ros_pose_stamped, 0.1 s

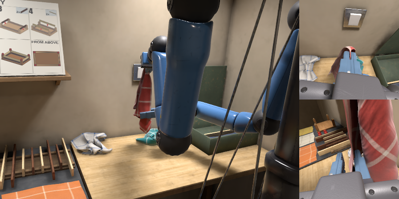R 529 107 193, 40 90 -17, 91 -40 0, 23. L 522 94 395, 85 -23 -47, -26 -97 0, 2. Base. Camera -424 577 549, 85 -45 -26, -45 -89 5
right_pose: {position: {x: 0.5289, y: 0.1074, z: 0.1926}, orientation: {x: -0.641, y: -0.419, z: -0.539, w: 0.350}}
right_gripper: {position: 0.0234}
left_pose: {position: {x: 0.5225, y: 0.0938, z: 0.3953}, orientation: {x: 0.850, y: -0.113, z: 0.510, w: 0.068}}
left_gripper: {position: 0.0020}
base: {forward: 0.0000, left: 0.0000, turn_left: 0.000}

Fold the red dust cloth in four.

right_pose: {position: {x: 0.5272, y: 0.1041, z: 0.1934}, orientation: {x: -0.641, y: -0.419, z: -0.539, w: 0.350}}
left_pose: {position: {x: 0.5225, y: 0.0940, z: 0.3951}, orientation: {x: 0.850, y: -0.113, z: 0.510, w: 0.068}}
left_gripper: {position: 0.0000}
base: {forward: 0.0000, left: 0.0001, turn_left: 0.000}
